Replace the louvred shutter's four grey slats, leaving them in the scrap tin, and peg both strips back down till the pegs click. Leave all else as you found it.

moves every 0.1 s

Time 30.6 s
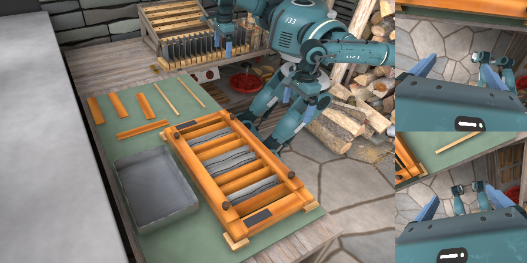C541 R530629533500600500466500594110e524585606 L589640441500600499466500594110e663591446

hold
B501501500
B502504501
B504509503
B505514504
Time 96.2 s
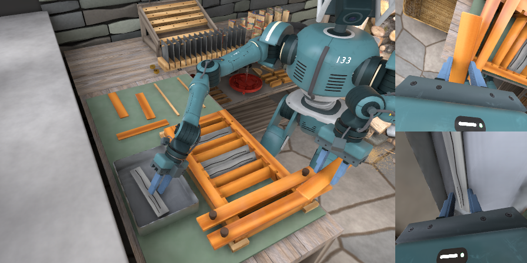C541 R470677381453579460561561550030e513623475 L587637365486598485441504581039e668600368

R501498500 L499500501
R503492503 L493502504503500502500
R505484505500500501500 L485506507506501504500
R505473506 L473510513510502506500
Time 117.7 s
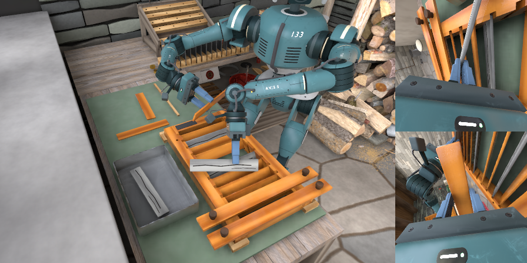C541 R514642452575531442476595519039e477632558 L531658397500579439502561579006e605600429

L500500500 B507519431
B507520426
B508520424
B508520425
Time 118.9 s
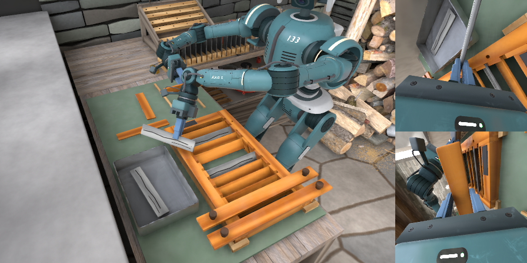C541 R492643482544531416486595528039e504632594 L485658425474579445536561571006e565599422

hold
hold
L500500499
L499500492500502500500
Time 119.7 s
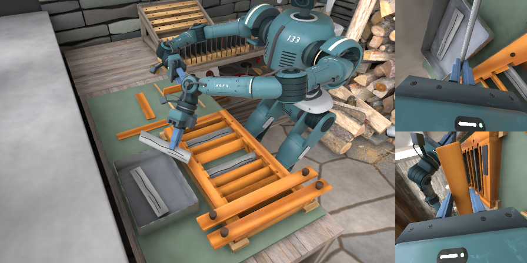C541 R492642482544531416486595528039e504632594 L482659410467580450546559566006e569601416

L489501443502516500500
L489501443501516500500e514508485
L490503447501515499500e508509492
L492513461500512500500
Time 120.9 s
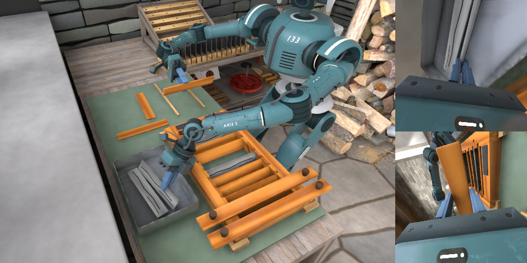C541 R492642482544531416486595528039e504632594 L477674383456582462563558552006e574614411

hold
L500501501500500500524
hold
hold
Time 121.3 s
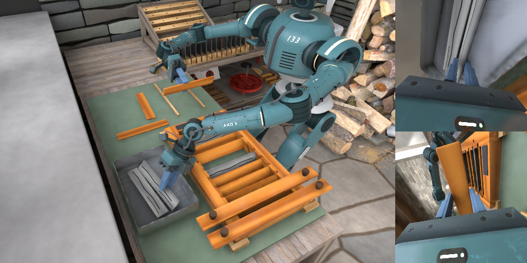C541 R492643482544531416486595528039e504632594 L477675384456582462563558552021e574614411

hold
hold
hold
R500500499 L500498500
R502502495 L503493502
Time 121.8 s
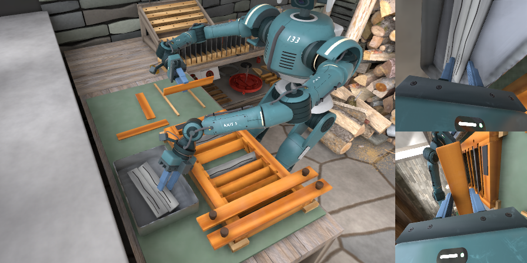C541 R492643482544531416486595528039e504632594 L477674384456582463563557552030e574614411

R505503489 L506486504
R508506482500499500500 L506475505e508482493
R510507477 L505466505500499500496e506477495
R509507479 L503462505501499500500
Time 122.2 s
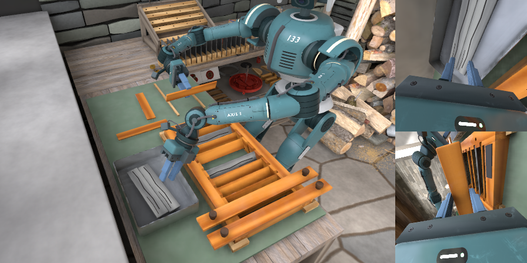C541 R495645474545531416486595528039e503633588 L479663386457582462563558552026e577607408

R507505485500499501500 L504463508503497499500
R504502492 L508468521508490498500
R502501497500500500500 L514476537513483497500
R500500500 L518481548517478497500
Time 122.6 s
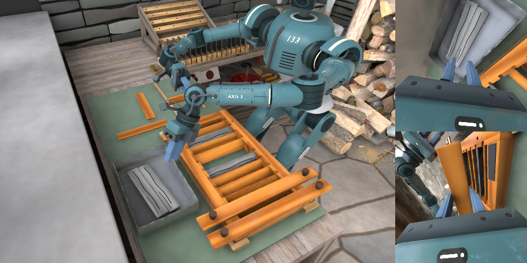C541 R497646471545531416485595528039e502634585 L484651397465588467554548569026e578600408

L520482551518476497500
L520483553519475496500e497486506
L520484555519475496500e495486507
L519483555519475496500
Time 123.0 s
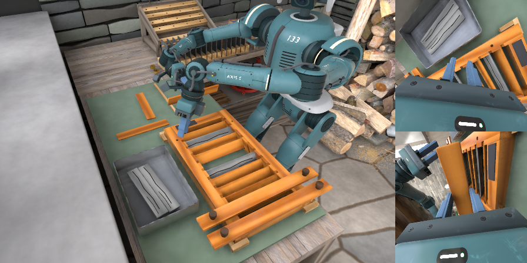C541 R497646471545531416485595527039e502634585 L492644419478596482526524594026e577595410

L519483555519475496500
L519482555520475497500
L518482555520475497500
L518481555520475496500e500493502
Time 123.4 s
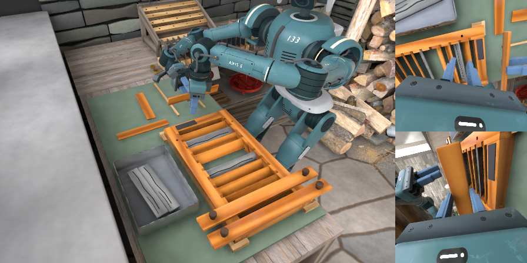C541 R497646471545531416486595528039e502634585 L500636441485599502491496600026e577592411

L518481555519476496500e501491502
L517483554518477497500
L515487551516479497500
L511496545512485497500
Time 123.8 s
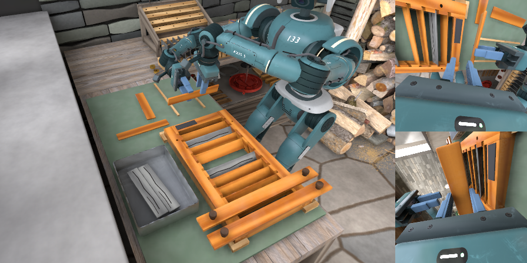C541 R497646471545531416486595528039e502634585 L507630463485597521460475588026e577590411

L507503539508491498500
L504507529504496499500
L503507519502498500500
L502505510
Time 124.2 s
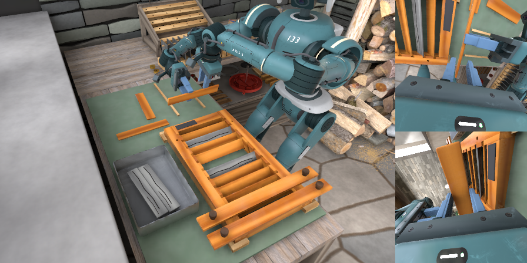C541 R497646471545531416486595527039e502634585 L509633474485596525455470584026e575591413

L500502503
hold
L500500500
L500501500
L500505501
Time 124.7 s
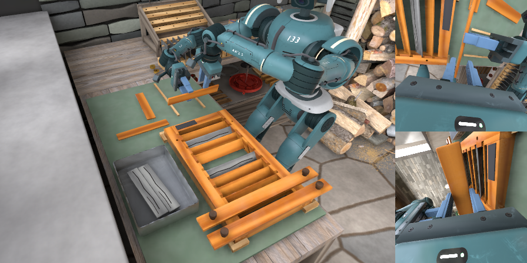C541 R497646471545531416485595527039e502634585 L509633474485595526455470584026e575591414

L499511502
L498516504
L498519504501501500500
L498517504e498506500
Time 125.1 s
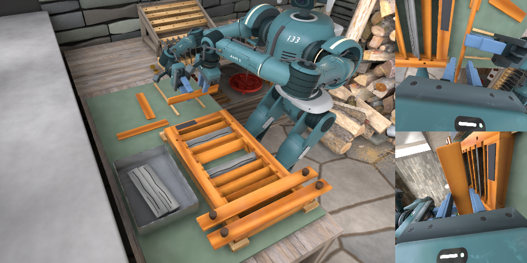C541 R497646471545531416486595528039e502634585 L508640476485595526456470584026e573594414

L499514503501500500474
L500507502
L500503500
hold
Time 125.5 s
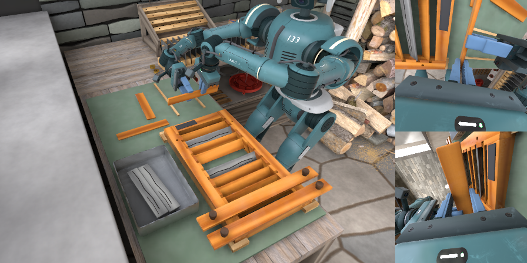C541 R497646471545531416485595528039e502634585 L508643477485595527456469584006e573595414

hold
hold
R500499500500500500521
hold
hold
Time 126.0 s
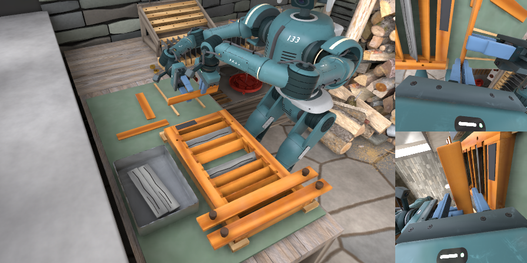C541 R497646471545531416485595528055e502634585 L508643476485595527455469584006e573595414

hold
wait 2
R499500501 L500500499499500500500
R496498507 L503502493496500499500
R491496513500500501496 L506506486491500497500
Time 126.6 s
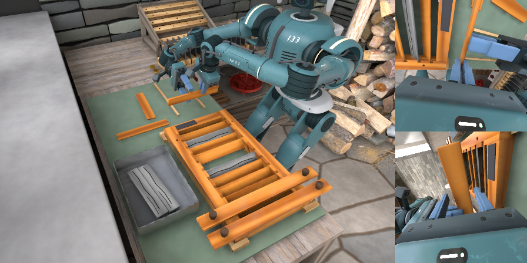C541 R496646472545531416485595528060e502634586 L508643475486596525455472585006e573595414

R482500513504502506500 L511510475484501493500
R472506509510504512500 L515513466478501491500
R465514499515507519500 L517514460474501490500e496485510
R462520490518508523500 L518514458473501489500e495486511
